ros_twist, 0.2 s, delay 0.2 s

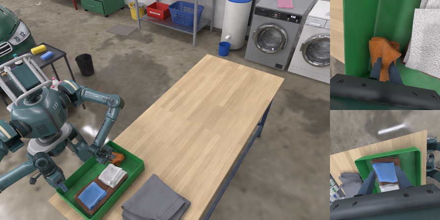R 408 -196 202, 26 0 -96, -96 0 -26, 51. L 387 147 43, -1 44 -90, 2 -90 -44, 19. Base. Camera 1258 -352 1350, -45 56 -69, 80 60 -4

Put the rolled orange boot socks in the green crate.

right_twist: {linear: {x: 0.000, y: 0.000, z: 0.000}, angular: {x: 0.00, y: 0.00, z: 0.00}}
right_gripper: {position: 0.051}
left_twist: {linear: {x: 0.000, y: -0.004, z: 0.001}, angular: {x: 0.00, y: 0.00, z: 0.00}}
left_gripper: {position: 0.026}
cmd_vel: {linear: {x: 0.000, y: 0.000}, angular: {z: 0.00}}
